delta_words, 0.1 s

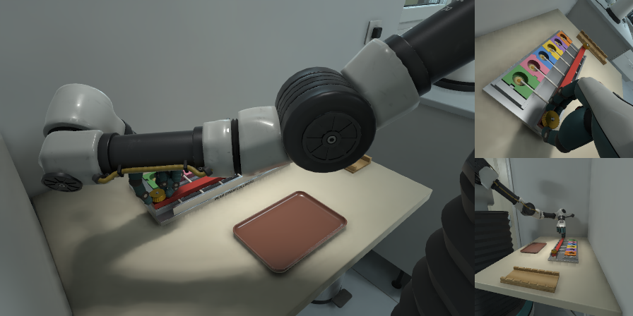R -144 369 458, 0 100 0, 69 0 72, 24, tips 15 26 124, 24 64 125, 7 65 125, -10 41 60, -21 41 54. Base. Camera 425, 1 53 85, 100 -2 0

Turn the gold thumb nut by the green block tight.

R left 1 up 1 near 1 ccw 2 close 15t500502500i500498500m500499500r500500500l500500500 B500500500
